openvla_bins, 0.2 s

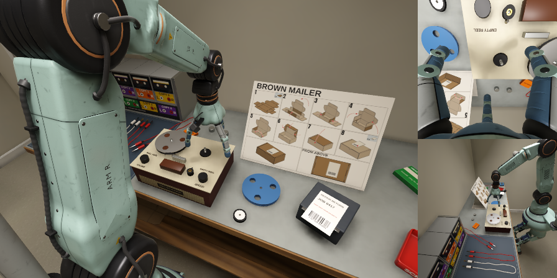R 11 4 706, 9 76 64, -57 -49 66, 142, tips 0 -79 147, 69 39 147, -69 40 147. Base. Camera 1454, -8 -75 -65

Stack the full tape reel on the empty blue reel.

88 117 147 128 128 128 255 128 128 128 128 128 128 128 128 128 128 128 128
